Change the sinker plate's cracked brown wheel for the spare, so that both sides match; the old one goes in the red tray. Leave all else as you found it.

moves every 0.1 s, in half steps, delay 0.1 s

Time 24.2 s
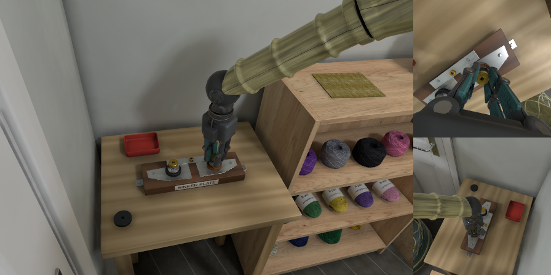C542 R518658401501600501586500448021e599524354

R498500499498394499500
R498500499498394499500e557546555
R498500499498394499500
R498500499498394499500e549550550
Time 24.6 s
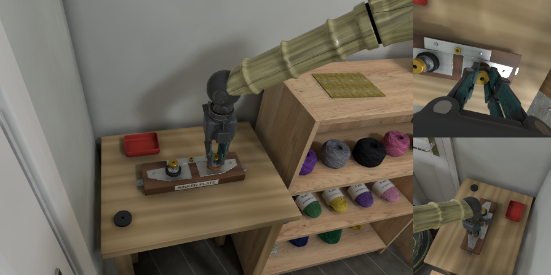C542 R518658401500600501597500525021e612532366

R499500497498394499500
R498500499498392499500e540550541
R498500499498392499500
R498498499498394499500e530548535
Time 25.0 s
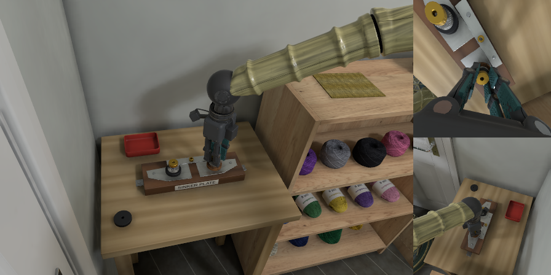C542 R519658401500600500549500587021e621543375

R498498499498394499500
R498498499498394499500e526546530
R498498499500392500500
R498498499500394500500e519542525
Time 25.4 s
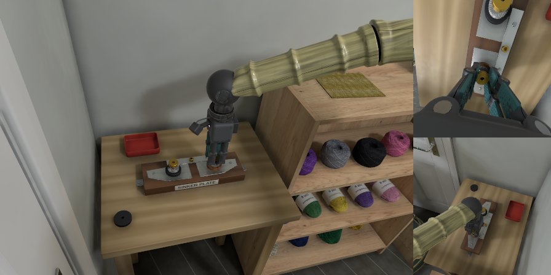C542 R519658401500600500472500596021e627552382

R498498499500394500500
R498498499498392499500e515538520
R498498499501392498500
R497498498500394500500e512536518
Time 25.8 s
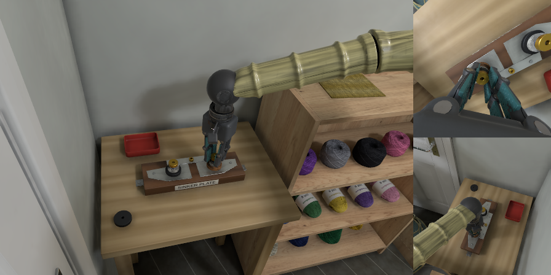C542 R519658401500600500411500547021e632561387

R497496498498394499500
R497496498498392499500e509534516
R497496498500392500500
R497496498500394500500e508530513
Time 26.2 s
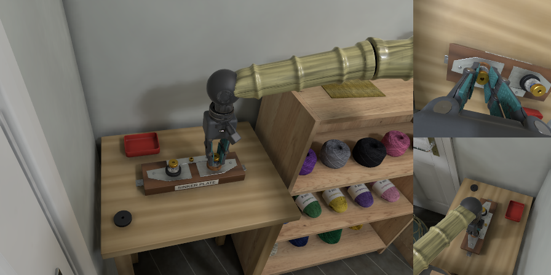C542 R519658401500600500405500469021e634568390

R497496498500410500500
R497496498500450500500
hold
hold
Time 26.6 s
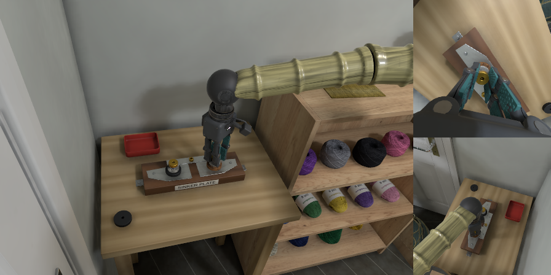C542 R519658401500600500440500420021e636573392

R497496498500500500515
hold
hold
hold
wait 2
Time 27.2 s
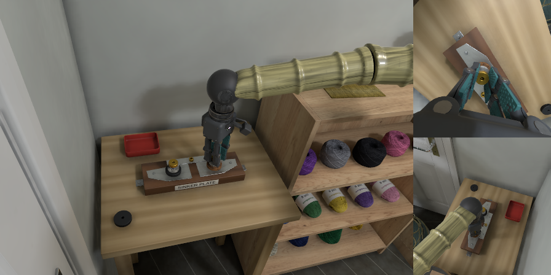C542 R519658401500600500441500419021e636573392

hold
hold
R501502498500502500500
R501504498500514500500
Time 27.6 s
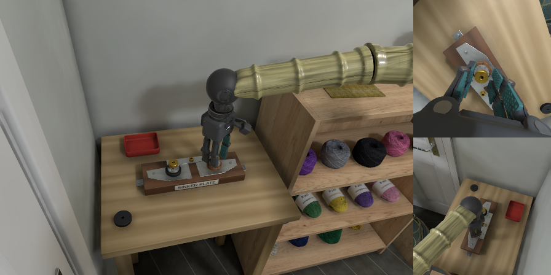C542 R518657401500600500441500419036e635573392

R501508498500530500500e497498498
R498506499500560500500e495492497
R500502500500588500500
R500498500500602500500e491470489
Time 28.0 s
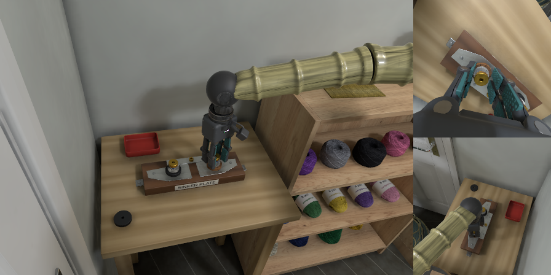C542 R518659401500600500418500443036e635572392

R499498497500606500500
R498500499500606500500e487470487
R500498500502606501500
R500498500502606501500e487468484
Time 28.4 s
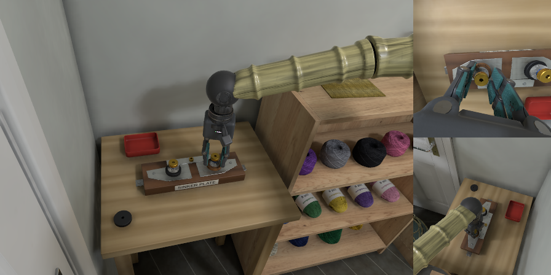C542 R518659401500600499402500519036e633565389

R500498500500606500500
R498500499500606500500e482464481
R500498500500608500500
R501498498500610500500e480460477
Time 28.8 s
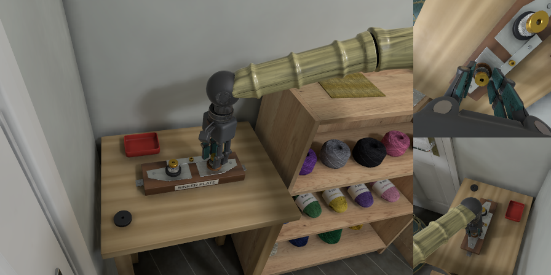C542 R518659401500600500445500583036e630557385

R500498500500612500500
R498500499500612500500e473456472
R498498499502612501500
R501498498500610500500e469454467
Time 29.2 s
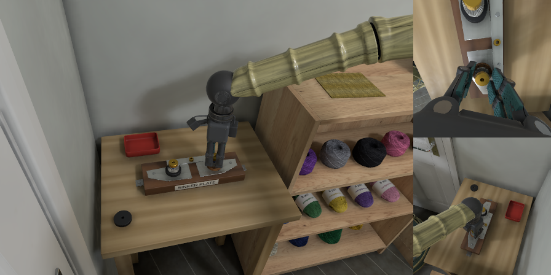C542 R518659401500600500525500597036e624548379

R500498500500610500500e466456465
R499498502500612500500
R500498500500612500500e455452455
R499496497502610501500e455454455
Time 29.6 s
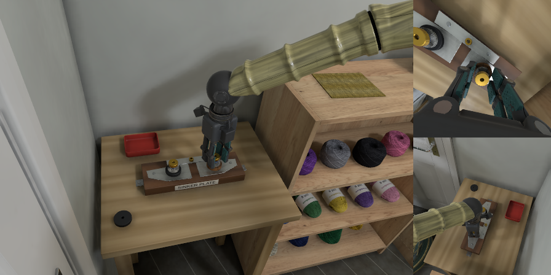C542 R518659401500600500589500547036e617538371

R500498500502610501500
R500500500500612500500e444458448
R498500499500612500500
R500498500500610500500e437464443
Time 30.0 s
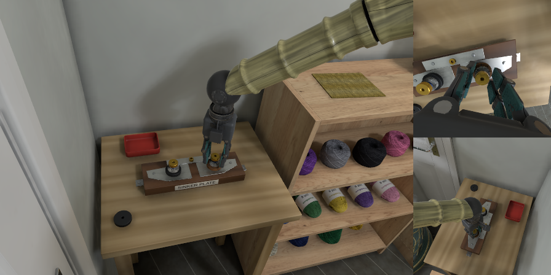C542 R518659401500600500594500466036e606528360

R500498500500610500500
R500498500500610500500e435472442
R500498500500610500500
R501498498500612500500e432482440
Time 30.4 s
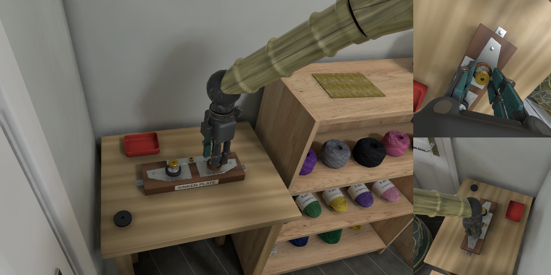C542 R518659401500600499538500407036e592521348

R500498500503612499500
R500500500503610499500e429492440
R498500499500610500500
R500498500499590502500
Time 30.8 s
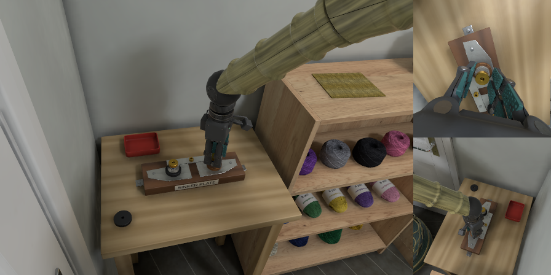C542 R518659401500600500457500410036e576518335

R500498500500546500500
hold
hold
R500500500500498500478
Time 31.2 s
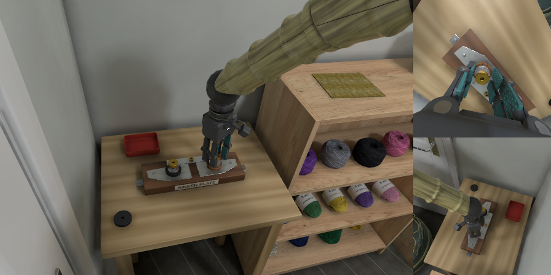C542 R518659401500600500431500428036e568518328

hold
hold
hold
R501500498500480500500
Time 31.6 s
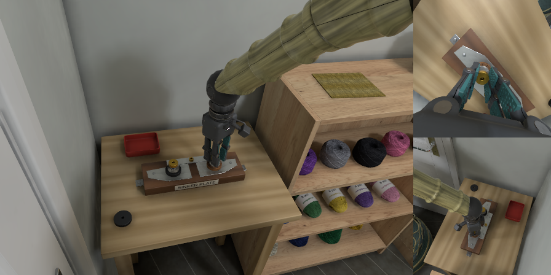C542 R518659401500600500431500427022e569518329

R501500498500438500500e543498533
R501500498500406500490
R501500498500394500500e572504558
R500500500500392500500
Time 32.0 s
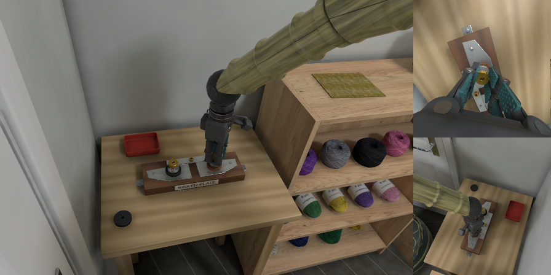C542 R518659401500600500475500403021e576518334

R500500500498392499500e571514562
R500500500498394499500
R500500500500394500500e571522562
R500500500500394500500
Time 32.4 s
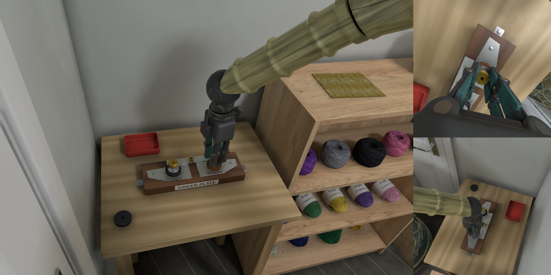C542 R518658401500600500552500415021e590521347

R500500500498394499500e568534560
R500500500498394499500
R500500500498394499500e561542556
R498500499498394499500
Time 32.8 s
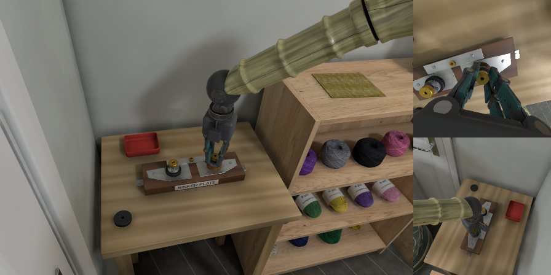C542 R518658401500600501598500478021e605527359

R498500499498394499500e554546553
R498500499498394499500
R498500499498392499500e546550546
R498500499498392499500
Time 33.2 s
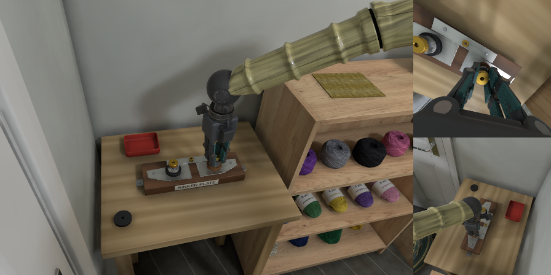C542 R519658401500600500584500554021e616536370

R498498499498394499500e536548539
R498498499498394499500
R498498499498394499500e529546532
R498498499500394500500
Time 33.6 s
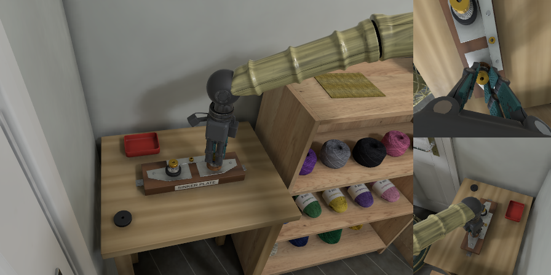C542 R519658401500600500519500598021e624546378

R498498499500394500500e524544528
R498498499500392500500
R498498499500392500500e520542523
R498498499500394500500
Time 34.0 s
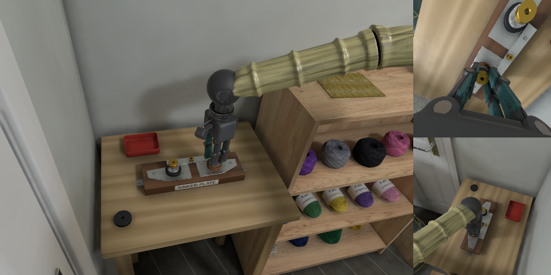C542 R519658401500600500443500582021e629556384

R498498499498394499500e514538519
R498498499499392497500
R497496498500392500500e510534517
R497496498500394500500
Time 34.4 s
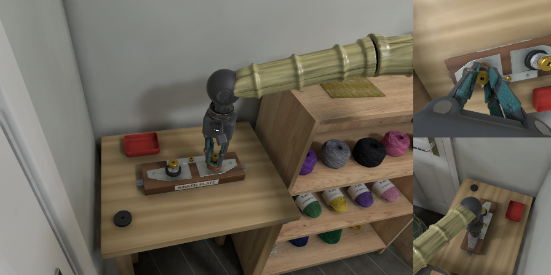C542 R519658401500600500401500516021e633564388

R499496497498394499500e510534514
R498496496500392500500
R498500499500392500500e508532513
R498500499498414499500
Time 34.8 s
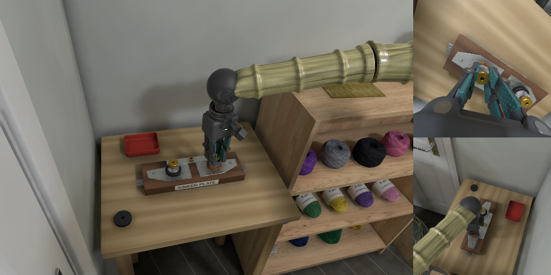C542 R519657401500600500420500440021e635570391

R498500499498456499500
R499500497500488500500
hold
R499500497500500500500
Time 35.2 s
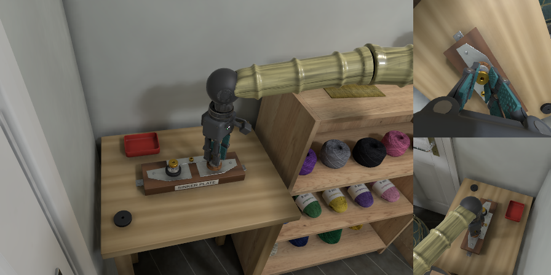C542 R519657401500600500441500420021e636573392

R498494499
R498484499
R503476492500512500500
R512474479500536500500e516482491
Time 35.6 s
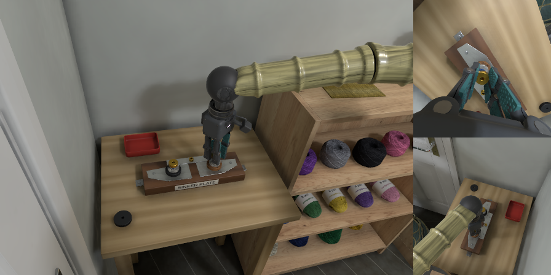C542 R519655401500600500440500420021e636573392

R523480465500560500500e523478487
R531492454500578500500e528472483
R535506449500588500500e528470483
R535516449500592500500e526470483
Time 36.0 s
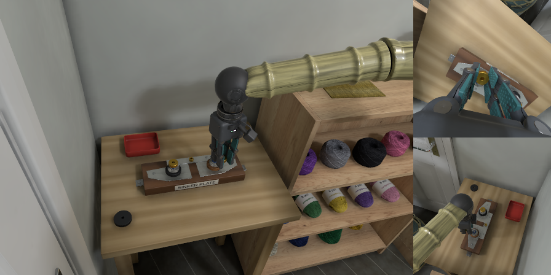C542 R524652393500600500410500457021e640568389

R536524450500594500500e521474483
R531532454498594499500e514478486
R528538459498592499500e508480488
R521544468500594500500e497480491
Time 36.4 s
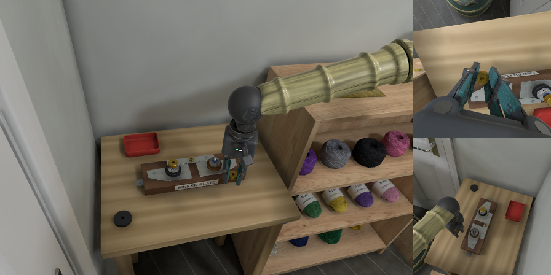C542 R531658382500600500403500525021e645562386

R516546477500596500500e488482492
R508542484500580500500e484486494
R503538492500558500500e484494499
R502534497500532500500
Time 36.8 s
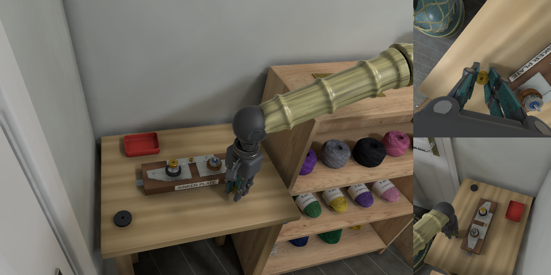C542 R534668378500600500436500577021e643558384

R501532498500512500500
R500524500
R500514500500500500515
R500506500
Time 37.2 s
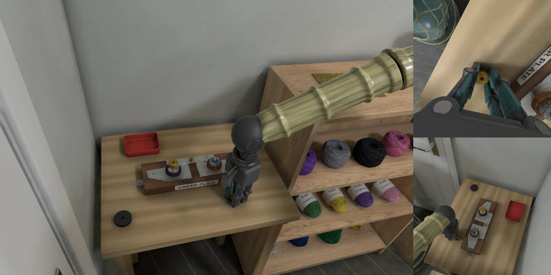C542 R534674378500600500444500583021e640559385

hold
hold
hold
hold
R500500500
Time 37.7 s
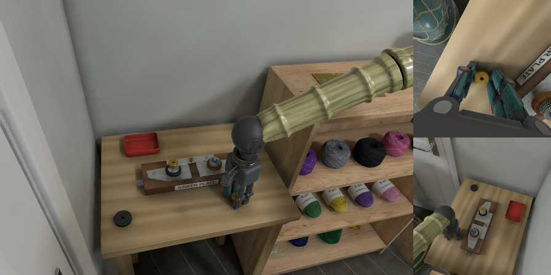C542 R534674378500600500444500583036e640559385

R500494500
R500480500
R498466499502504501511e512488493
R497460501502526501500e511480488
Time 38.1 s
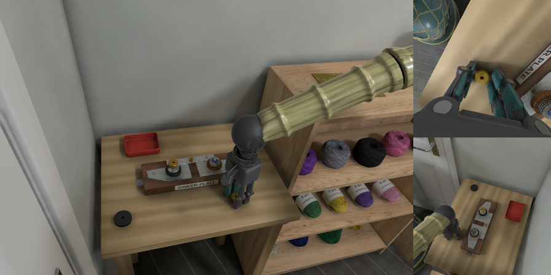C542 R535673378500600500444500583036e641558384

R497460505500550500500e502470482
R491454513500576500500e492460476
R483448522500594500500e483452472
R476452532500600500500e471452471
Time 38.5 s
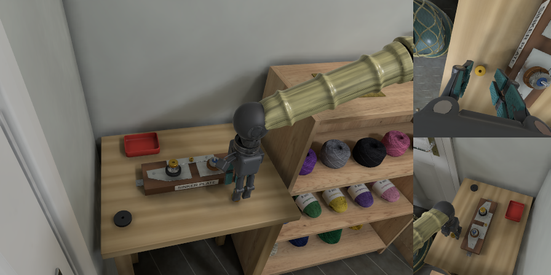C542 R534664379500600500476500597047e642552381

R470460540500600500500e463454473
R465468549500602500500e455458474
R463476552500602500500e446462476
R465486551502602501500e441466477
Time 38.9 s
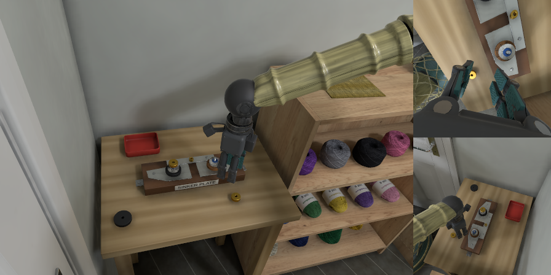C542 R527654388500600500550500587047e634542375

R467494550502598501500e440472479
R469506542502576501500e444486486
R475520534500550500500e453498498
R488536518500524500500e467508507
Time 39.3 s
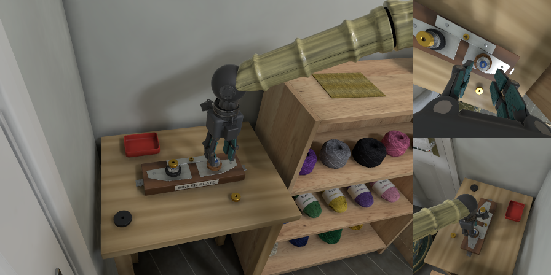C542 R520653398500600500594500535047e622537371

R497544505502508501500e481512511
R501536498e489512509
R501522498500498500479
hold
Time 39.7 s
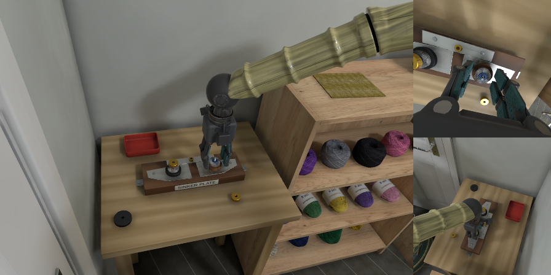C542 R518661401500600500597500524048e616539372

R500502500
hold
hold
hold
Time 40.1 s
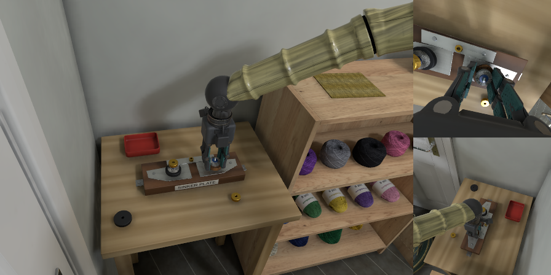C542 R518662400500600500597500525034e616540373

R504502501501500498510
hold
hold
hold
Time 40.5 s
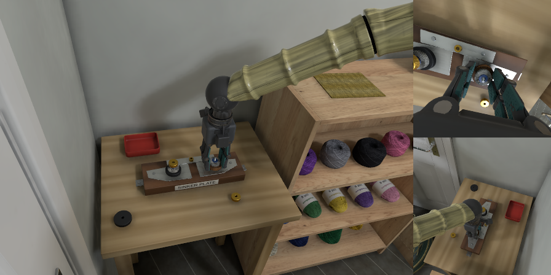C542 R518663401500600500597500525045e616540373

R498498499
R498494499
R500494500500500500482
hold
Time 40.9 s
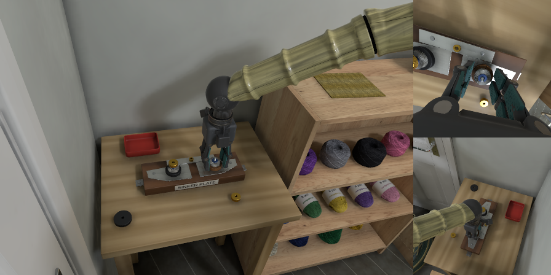C542 R518662401500600500597500525044e616539372

hold
hold
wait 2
R500500500500500500497
hold
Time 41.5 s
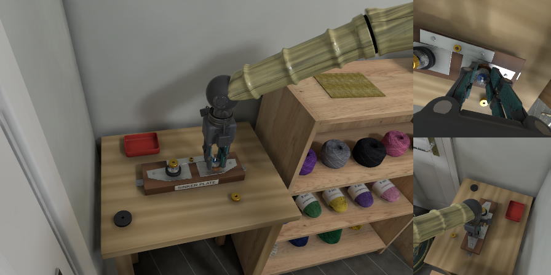C542 R519662401500600500597500525028e616539372

hold
R500492500
R500482500
R498464499
R500454493
R496460463e512476479
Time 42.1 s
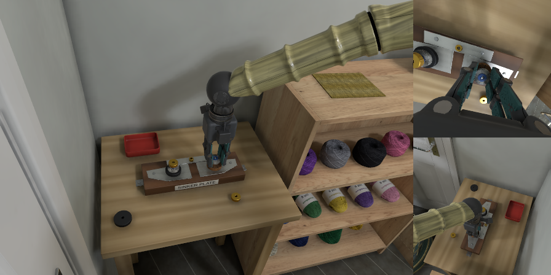C542 R519658401500600500597500525028e617538371

R491476431e501474474
R486502409e485474473
R485526403e471478478
R489550416e460488488
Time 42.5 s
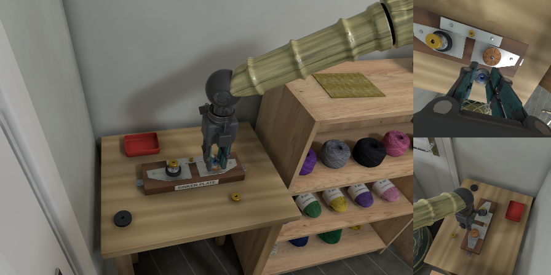C542 R517653388500600500597500525028e617532366

R491566434e455500496
R495568458e458512505
R497560479
R499544494
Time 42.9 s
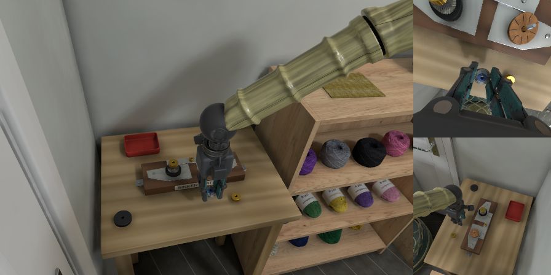C542 R515666373501600500597499525028e608531364

R499534497
R500522500
R500512500500500500515
R500504500
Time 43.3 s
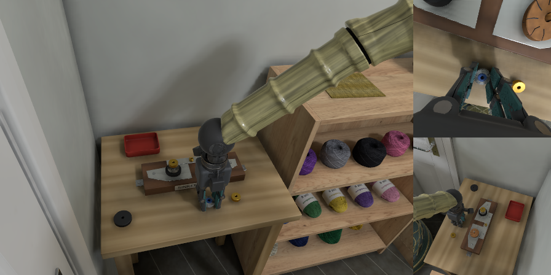C542 R515674373500600500597500525028e603534366

hold
hold
hold
hold
R500482500
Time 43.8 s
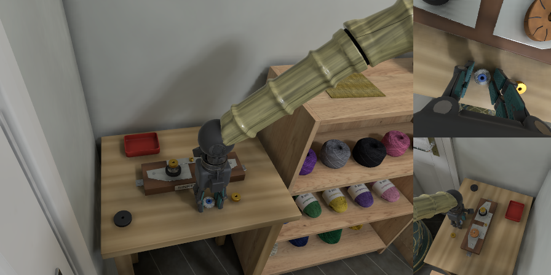C542 R515674373500600500597500525043e602534366

R500460500502500501517e526488493
R502438508
R504426522
R504430544
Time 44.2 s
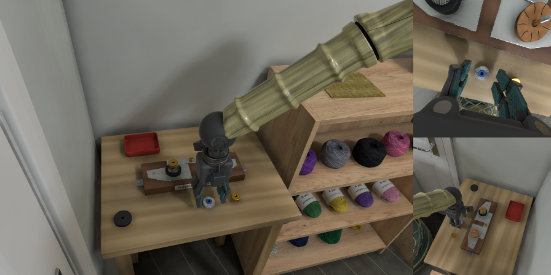C542 R515667373500600501597500525061e607532364

R506440562e544506510
R511458577
R511474584
R510496582
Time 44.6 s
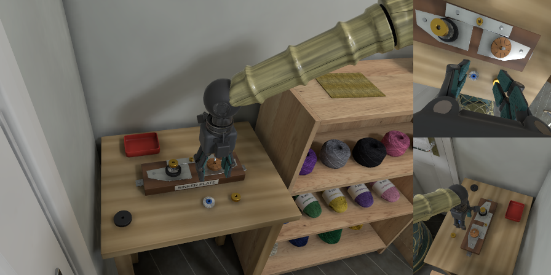C542 R517654386500600500597500525060e617531365

R507518572e504532529
R506542545500500500500
R503558517
R498548499
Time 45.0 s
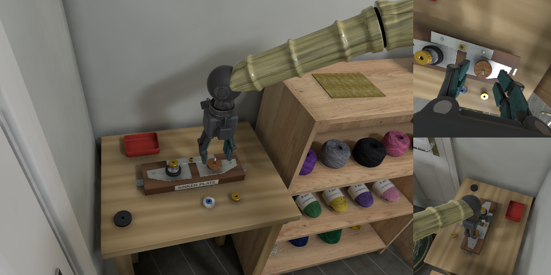C542 R519657401500600500597500525060e618538371

R498530496
R499512497
hold
hold
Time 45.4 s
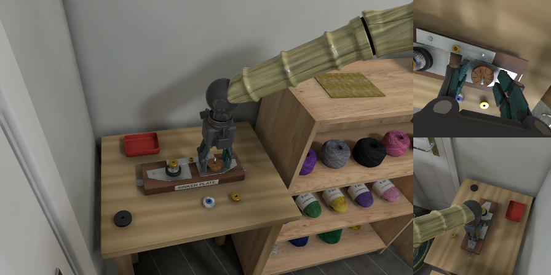C542 R519664401500600500597500525060e615540373

R498498499500500500479
hold
R500500500
hold
hold
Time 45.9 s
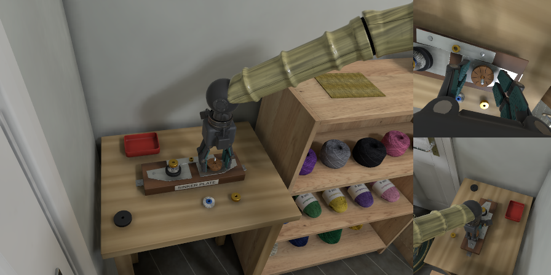C542 R518664401500600500597500525060e615540373

hold
hold
hold
hold
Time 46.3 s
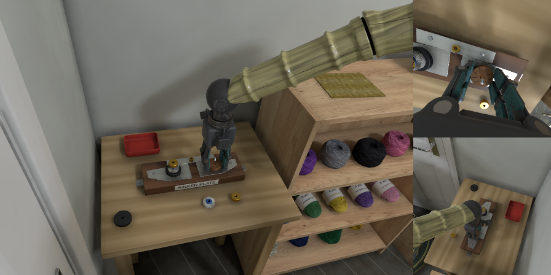C542 R518664401500600500597500525043e615540373

R500500500500500500495
hold
hold
R500490500
R500476500e511494495
